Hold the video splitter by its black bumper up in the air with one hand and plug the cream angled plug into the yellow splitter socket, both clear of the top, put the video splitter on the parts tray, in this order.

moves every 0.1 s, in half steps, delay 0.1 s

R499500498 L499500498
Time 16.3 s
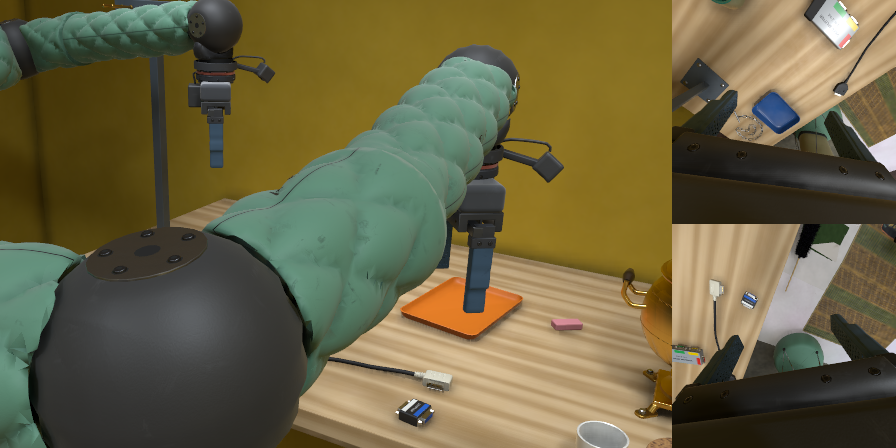C519 R537582430500600500516500401110e485544316 L452575542500600500516500401110e343539601

hold
R499502498
L500502496502502499500
hold
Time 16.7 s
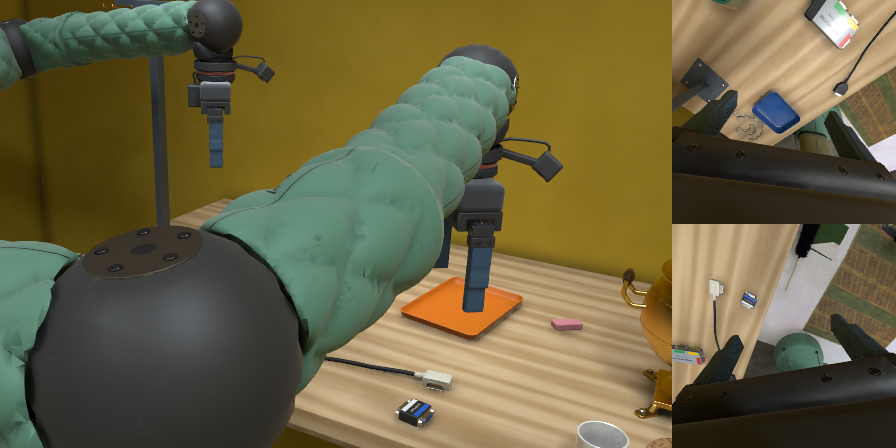C519 R537582430500600500516500401110e485544316 L452575542500600500516500401110e343539601

L500502496502504499500
R497500499 L501504497502504499500
L501504497502506499500
L500504496502506499500e503512501
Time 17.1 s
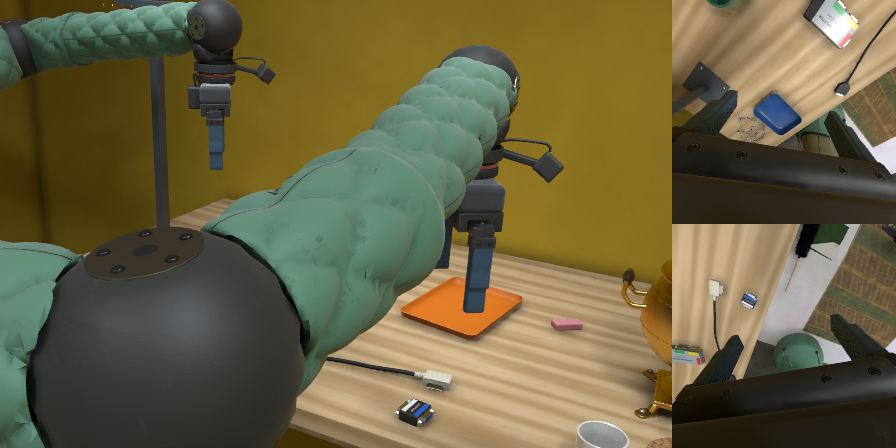C519 R537582430500600500516500401110e485544316 L452576542500600501512501401110e344539601

L502506495502508499500
L502508495502510499500
L502506495502510499500
L502508495504510500500e507512501
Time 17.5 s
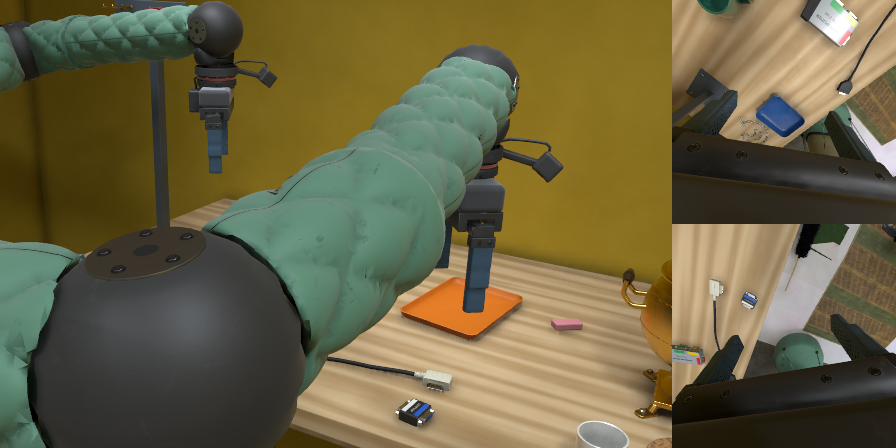C519 R537582430500600500516500401110e485544316 L453577541501600502506502400110e345540601

L504508494504510500500
L504510494504512498500
L504510494504514498500e503510501
L502512495504514500500e505516502
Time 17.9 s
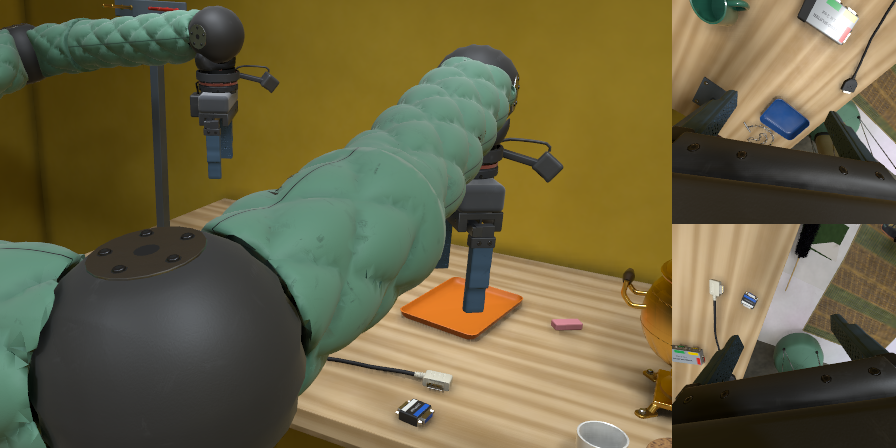C519 R537582430500600500516500401110e485544316 L454579541502600505497505400110e347542602

L503512492504514500500e507514501
L503512492504516498500e504510500
L505512491506518498500e503516503
L506512493506518500500e509514501
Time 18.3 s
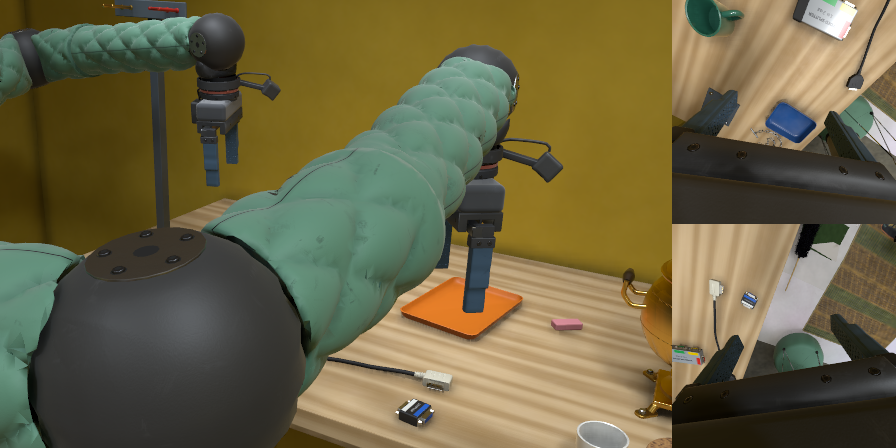C519 R537582430500600500516500401110e485543316 L455582540503600508485509401110e349544602

L506514493504518500500e507516501
L506514493504518498500e504516500
L503514492506518498500e504516500
L503514492506518500500e507520501
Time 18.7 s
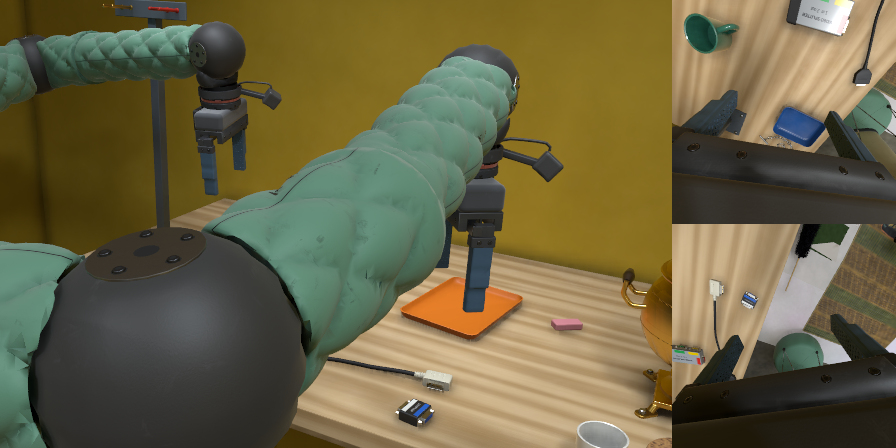C519 R537582430500600500516500401110e485544316 L456585539505599511472512405110e351547602

L505516491506520500500e509518501
L505518491506522500500e505522502
L505518491506522500500e505524502
L505516491506522500500e505524502
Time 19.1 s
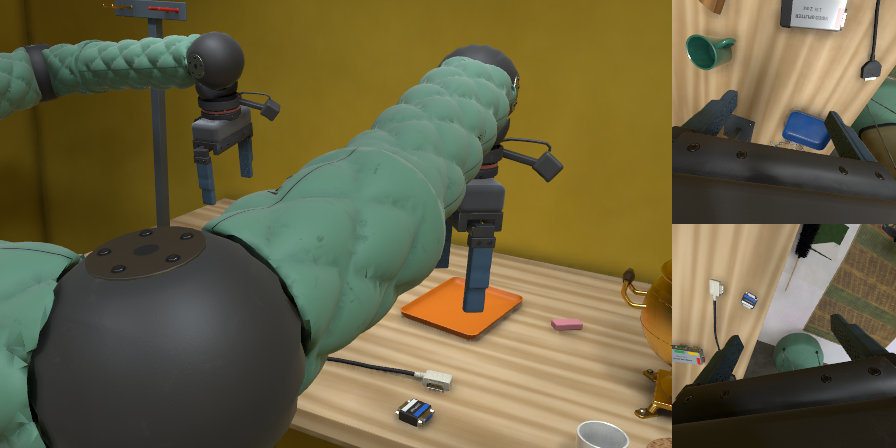C519 R537582430500600500516500401110e485544316 L458588537507599515458516411110e354551602

L505516491506522500500e506518500
L503518492506520500500e503522501
L503518492506522500500e501526502
L503518492506522500500e503524501
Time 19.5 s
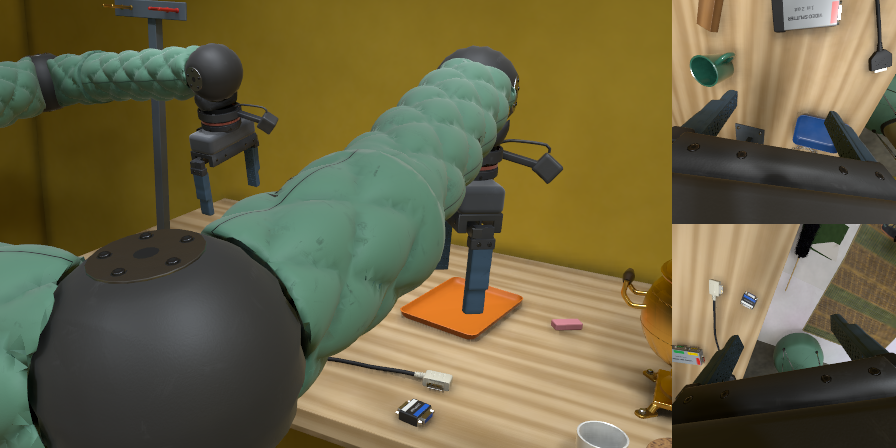C519 R537582430500600500516500401110e485544316 L459592536510598518444520419110e356556602

L503518492506524500500e503526501
L503518492506522500500e504524500
Re502502504 L503518492506522500500e502526499
L503518492506522500500e498528501
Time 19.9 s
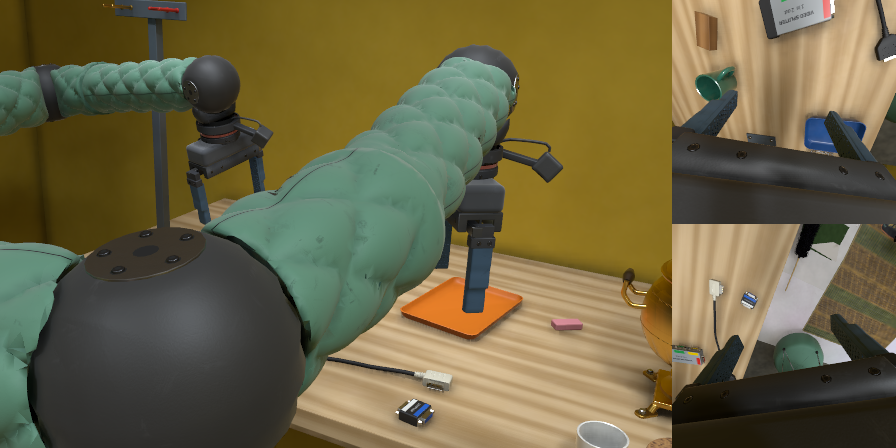C519 R537582430500600500516500401110e485544316 L460596535513597520432524431110e357561601

L501518493506522500500e499524498
L500520496507522501500e496530502
Re500494504 L500516496507522501500e496528500
L500518496507522501500e497532499
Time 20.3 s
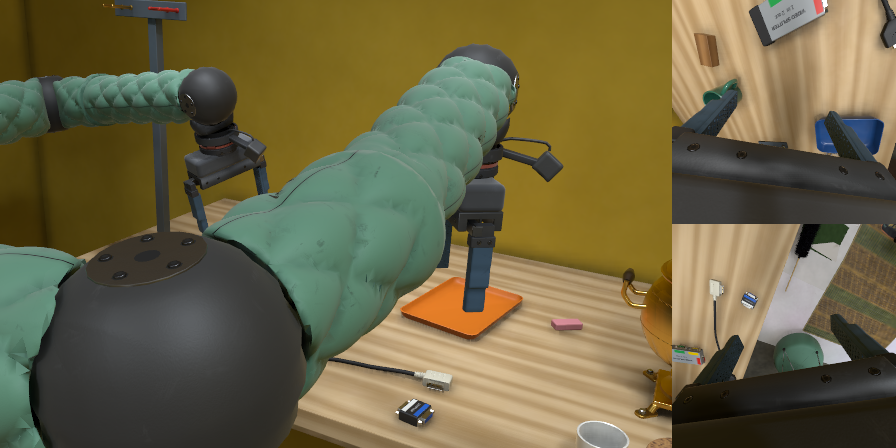C519 R537582430500600500516500401110e485544316 L460600534516596522421526444110e358567601

L498516496508522499500e491528499
L497520497508522499500e492530497
L499518498507520501500e493530499
L499516498507520501500e493526499
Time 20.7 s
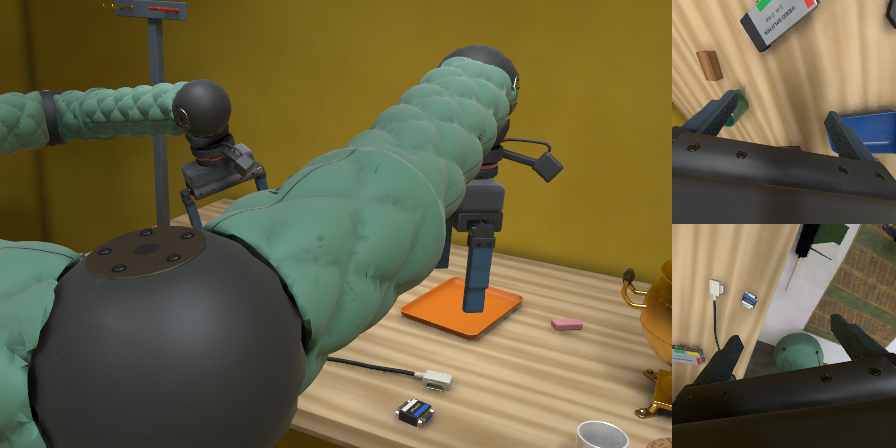C519 R537582430500600500516500401110e485543316 L461603534520595525413529459110e357573601

L497518499509520501500e489526500
L496516500508518499500e485526500
L494516500506518500500e484526498
L494516502507518501500e486528497
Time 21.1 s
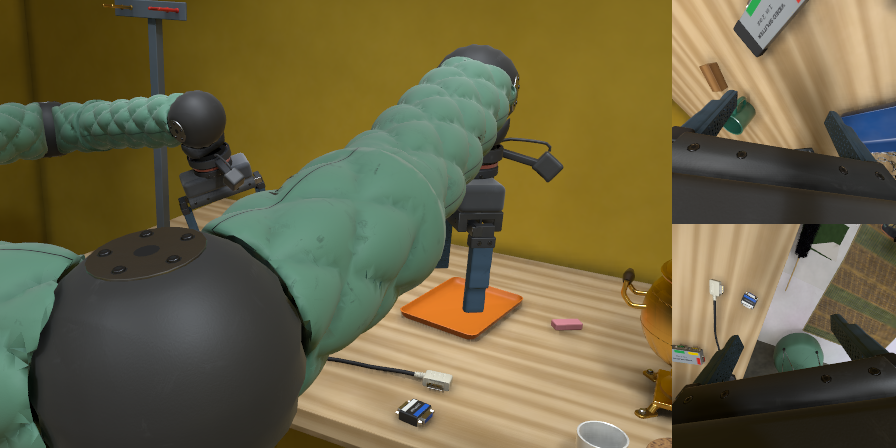C519 R537582430500600500516500401110e485544316 L460607534523594527408530473110e355579600

L494514502509518501500e488528497
L494514502509516501500e486526497
L493514503509516501500e482522499
L492514506509516501500e481522497
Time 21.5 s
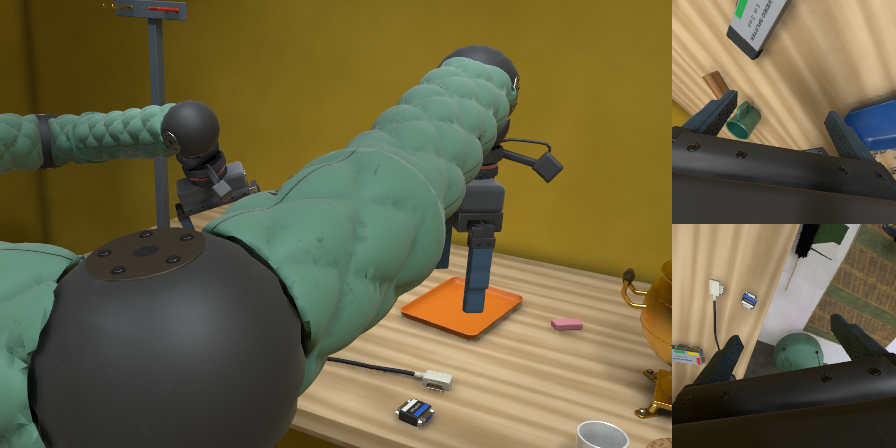C519 R537582430500600500516500401110e485543316 L459610535526592529406531487110e353585600

L492512506508514503500e482526499
L492512506508514503500e482520499
L492512506509514501500e480520498
L490512507509514501500e476518499
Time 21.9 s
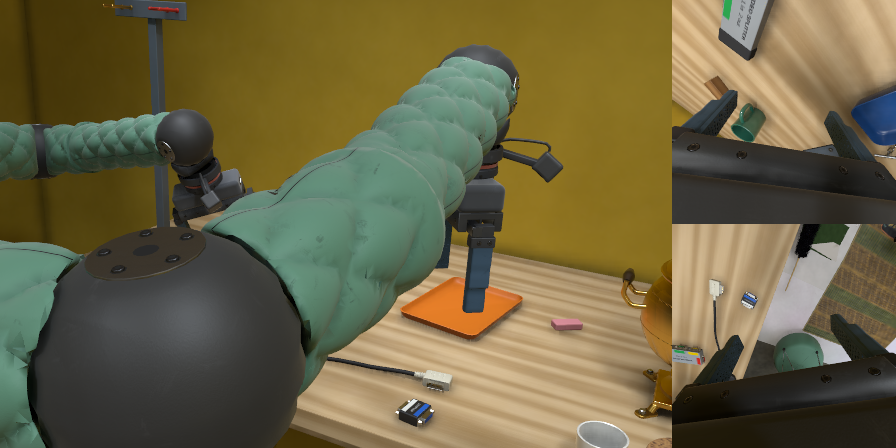C519 R537582430500600500516500401110e485544316 L457613537528591532405530499110e350590599

L490512508508514503500e480520498
L490510508508512503500e480520498
L490508508509510501500e481520495
L489508509509510501500e477516497
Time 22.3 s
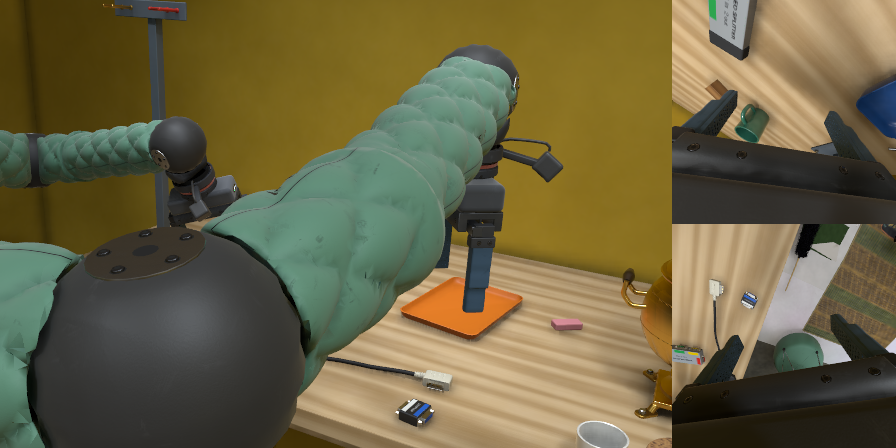C519 R537582430500600500516500401110e485543316 L456615539529589534404528510110e346595598

L489510509508510503500e480514498
L489508509508510503500e478508500
L490506508507510501500e478510499
L489506509507510501500e477510497
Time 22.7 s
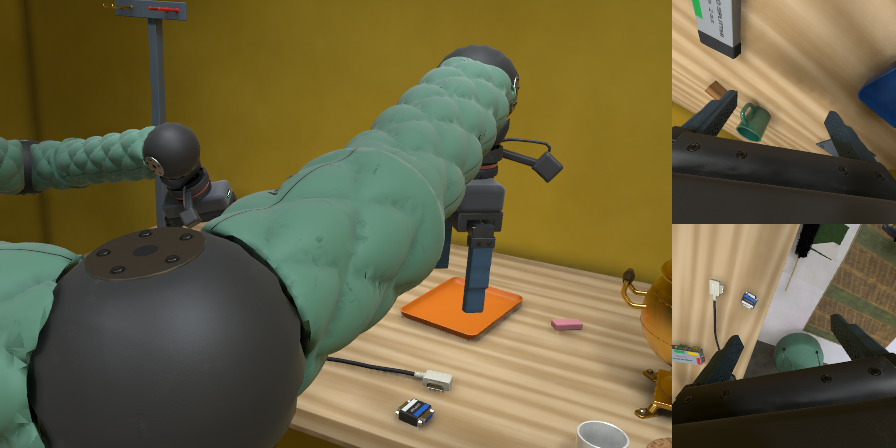C519 R537582430500600500516500401110e485544316 L453616542531588536405526518110e342598598

L489508509508508503500e480510498
L490506507508506503500e483506501
L490506507507506501500e480506500
L490504508507506501500e481510497
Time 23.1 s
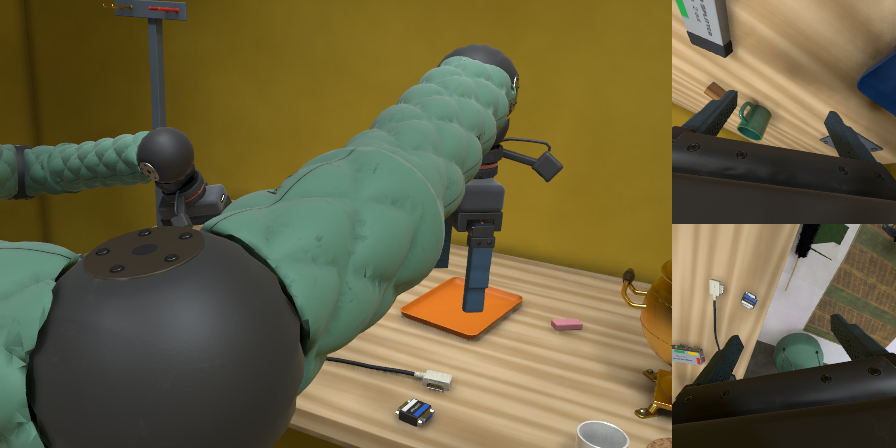C519 R537582430500600500516500401110e485544316 L451618544531586539406523525110e339601597

L490504508505506502500e481506497
L490504507505506502500e480502500
L492504506505506502500e481500501
L492504506505504502500e485502500
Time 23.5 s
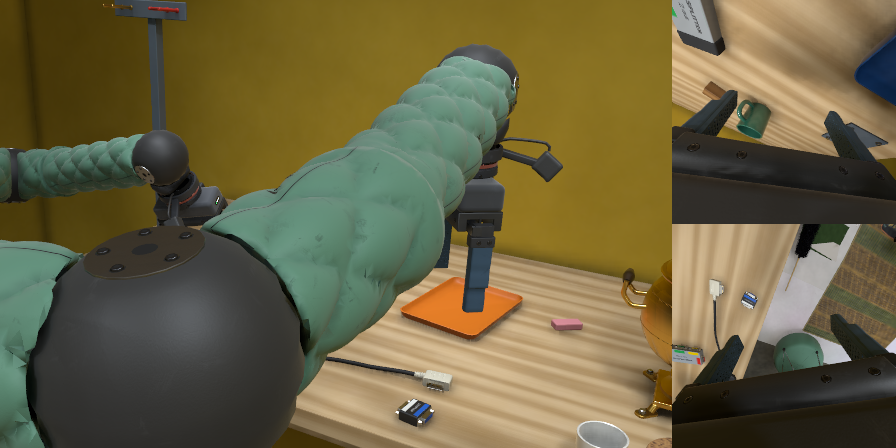C519 R537582430500600500516500401110e485544316 L449619546532586541407520530110e336602597

L493502505505504502500e487504499
L493504503505504502500e488504498
L494502502e489500500
L494502502503502501500e489500500
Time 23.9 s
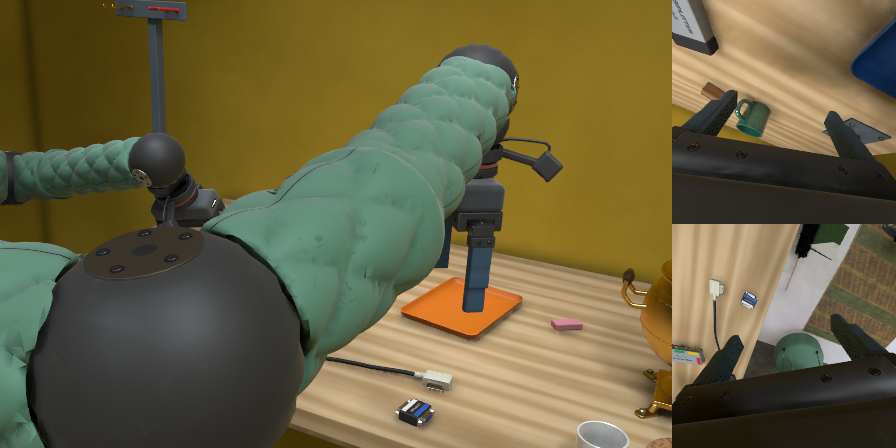C519 R537582430500600500516500401110e485544316 L448619547532585543407518533110e334603596

L496502502503502501500e489500500
L496502502503502501500e491500499
Le490498502
L498502501
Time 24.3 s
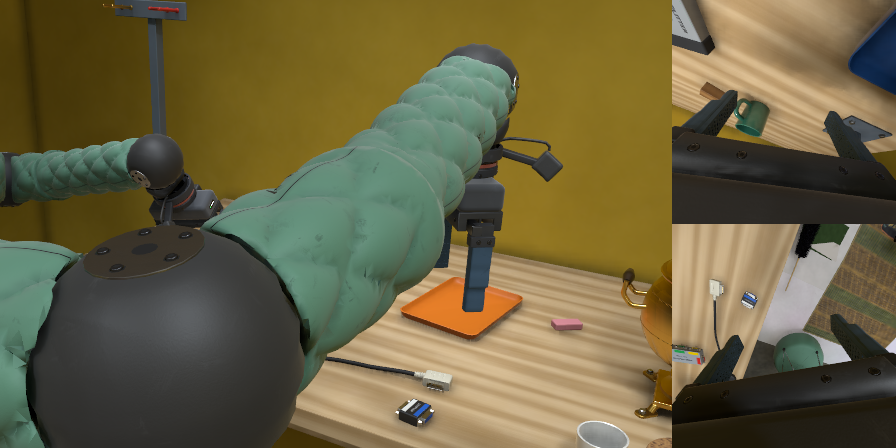C519 R537582430500600500516500401110e485544316 L447619548532584543408517534110e333604596

hold
L499500498
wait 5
L498500496
hold
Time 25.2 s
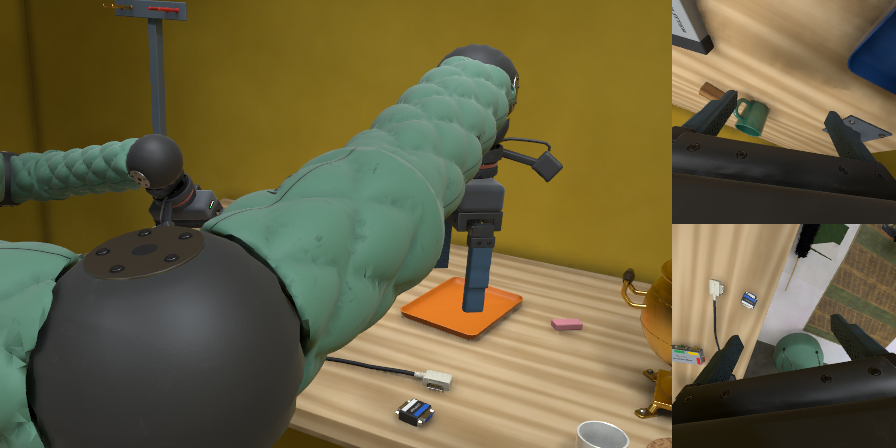C519 R537582430500600500516500401110e485544316 L447619548532584544408517534110e333604596

hold
L501502497
hold
R501500497 L499498498
R501494497e502492504 L499492498e496492500
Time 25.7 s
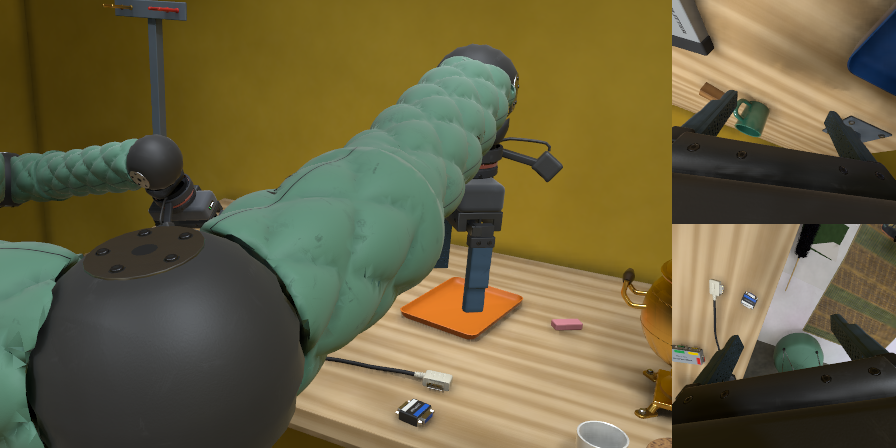C519 R537582430500600500516500401110e485544316 L447619548532584544408517534110e333604596

R499486498e502484504 L499486498e496484500
R497476497e502474504 L499476498e496474500
R498468496e502466504 L498468496e496464502
R499460498e502460504 L500460496e496458502
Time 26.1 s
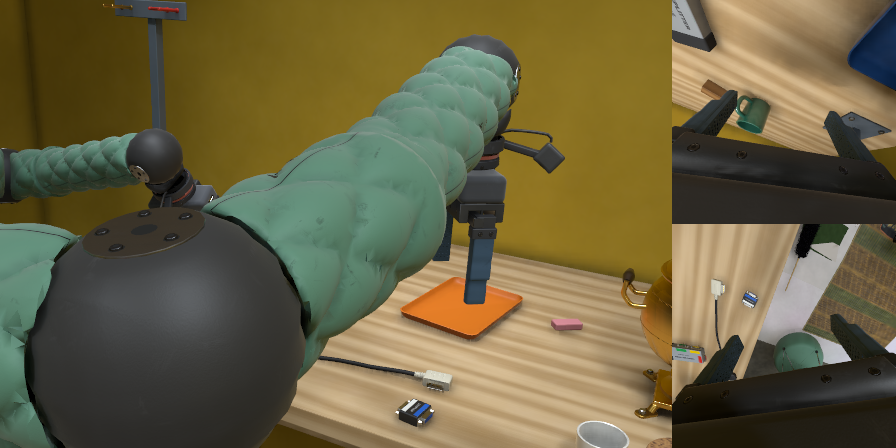C519 R537578430500600500516500401110e485538316 L447615548532584544408517534110e333599596

R499454498e500454506 L501452497e496452502
R499446498e500448506 L499446498e499448503
R499452498e500454504 L499452498e497452503
R499462498e502462504 L499462498e496458502
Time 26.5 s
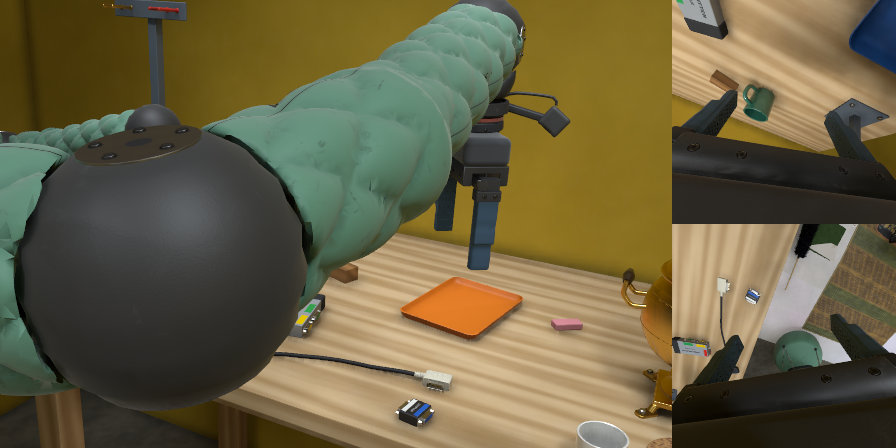C519 R537567430500600500516500401110e485529316 L447605548532584544408517534110e334590596

R499464498e502462504 L499464498e494460500
R498460496e502458504 L499458498e496456500
R498460496e502456504 L499458498e494452500
R499460498e502458504 L498460496e494452502
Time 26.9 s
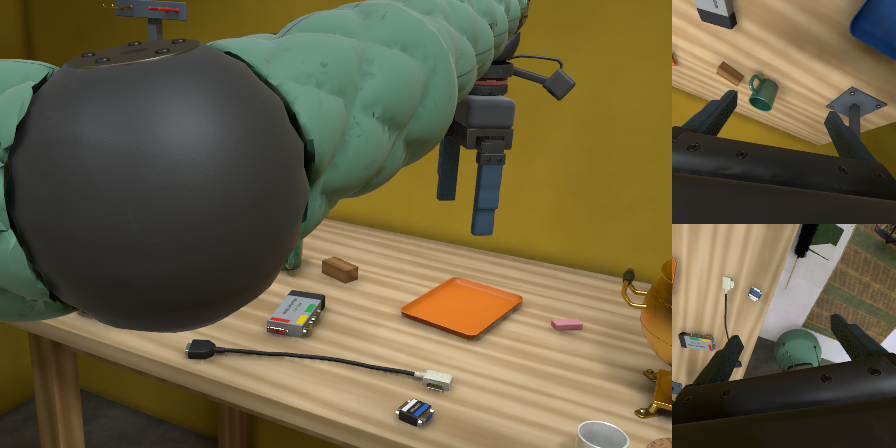C519 R537558430500600500516500401110e485520316 L447596548532584544408517534110e334581596

R499460498e502458506 L500462496e496454502
R499458498e502456504 L501458497e496454502
R498462496e502458504 L499460498e494454500
R499458498e502456504 L499456498e494452502
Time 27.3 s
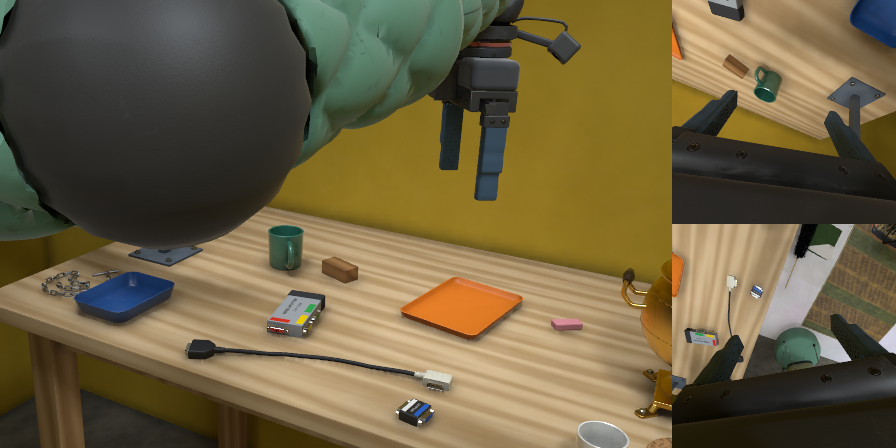C519 R537550430500600500516500401110e485511316 L447587548532584544408517534110e334572596

R499456498e500454506 L499454498e496452502
R499458498e500458506 L499458498e496454502
R499462498e502462504 L499462498e494458502
R498468496e502464504 L500466496e494460500
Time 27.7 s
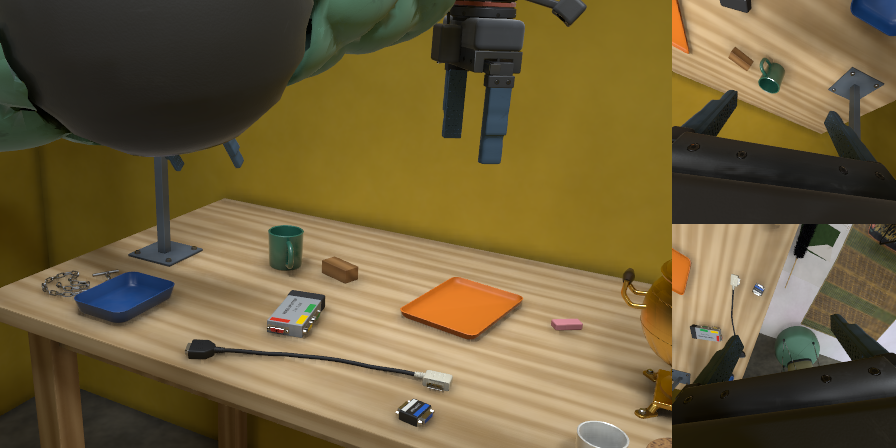C519 R537540430500600500516500401110e485502316 L447578548532584544408517534110e334564596

R498462496e502458504 L500460496e494456500
R499454498e500452504 L499454498e494450502
R499456498e500456506 L499458498e494452502
R499462498e502460504 L499462498e494456500
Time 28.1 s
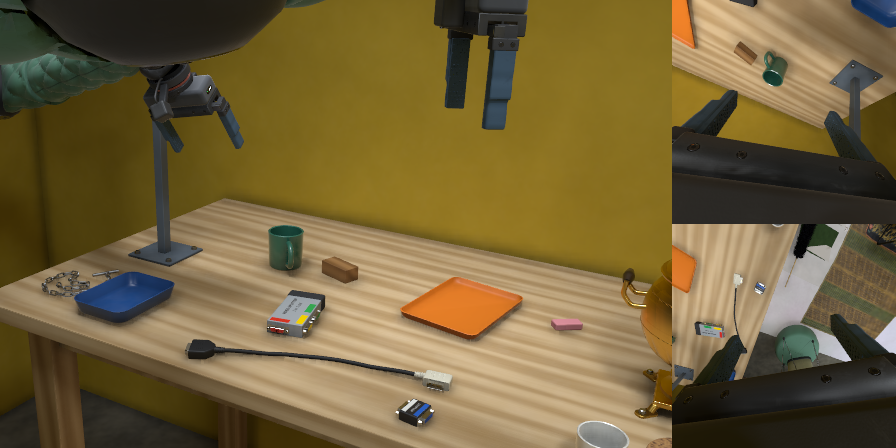C519 R537531430500600500516500401110e485493316 L447569548532584544408517534110e334555596

R498462496e502458504 L499460498e494454500
R498460496e502456504 L499458498e494452502
R498460496e500460506 L498460496e494456502
R499464498e502462506 L500464496e496458502
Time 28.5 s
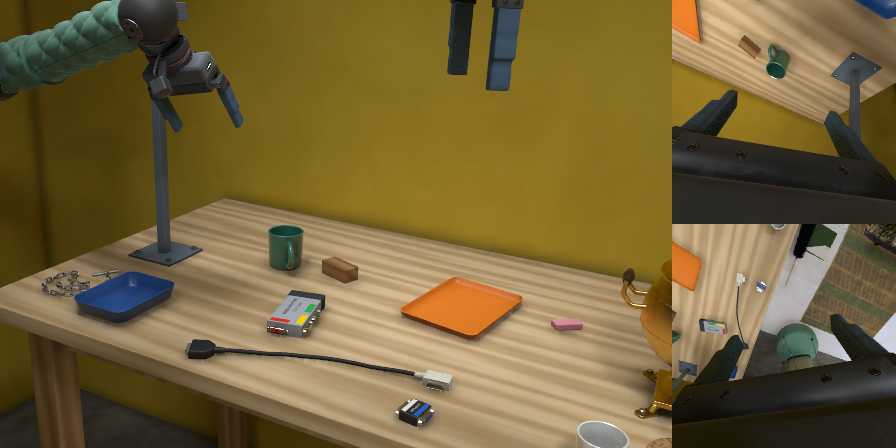C519 R537523430500600500516500401110e485485316 L447561548532584544408517534110e334546596

R499462498e502460506 L501462497e494456500
R499468498e502460504 L499468498e491454499
R499476498e502466504 L498474496e489460500
R498488496e502480504 L498484496e492476501
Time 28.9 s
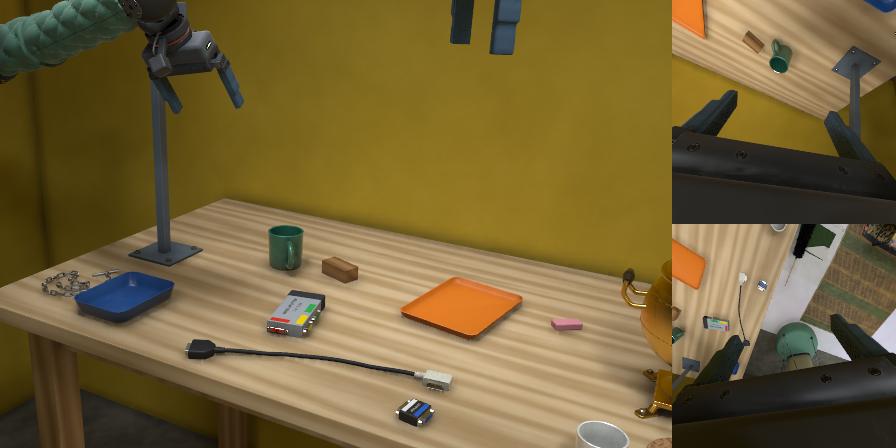C519 R537515430500600500516500401110e485477316 L447553548532584544408517534110e333538596

R498496496
hold
hold
hold
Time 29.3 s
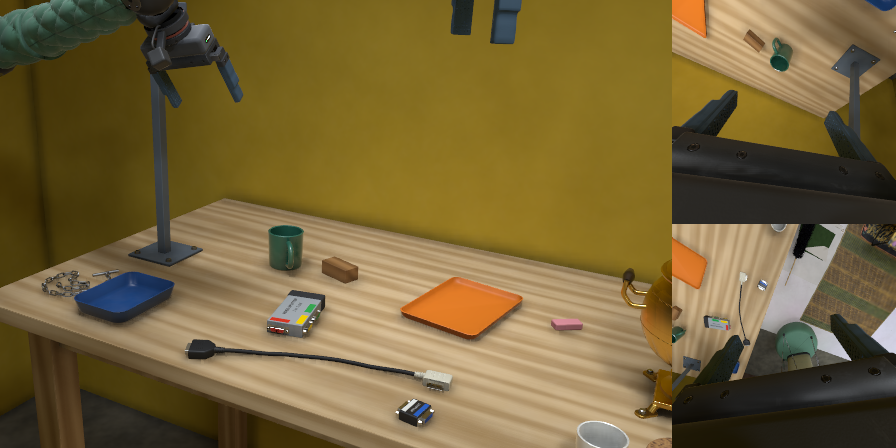C519 R537514430500600500516500401110e485476316 L447552548532584544408517534110e333537596

hold
R500518504503496497460 L508512484496500502474e508494503
R502538514504490494460 L517528469491500504500e522496501
R505570526508482492460 L531552450482500510500e542512496
